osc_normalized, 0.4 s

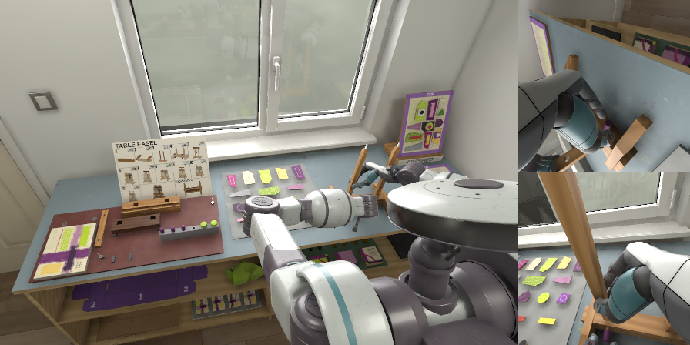R 770 -256 151, 9 64 -76, 99 -12 1, 12, tips 24 41 152, 28 74 154, 5 73 154. L 716 -245 45, 78 21 -59, 6 92 40, 13, tips 21 -35 153, 23 -82 155, 9 -55 93. Base. Camera -140 383 1112, 73 -16 -67, -19 -98 2

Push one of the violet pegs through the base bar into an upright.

[0.000, 0.000, 0.000, 0.000, 0.000, 0.000, 1.00, 0.000, 0.000, 0.000, 0.000, 0.000, 0.000, 0.000, 0.000, 0.000, -0.056, -0.008, 0.049, -0.171, 0.052, 0.242, 0.45, -0.001, 0.082, 0.000, -0.010, -0.087, 0.000, 0.000, 0.000, 0.000, 0.000, 0.000, 0.000]
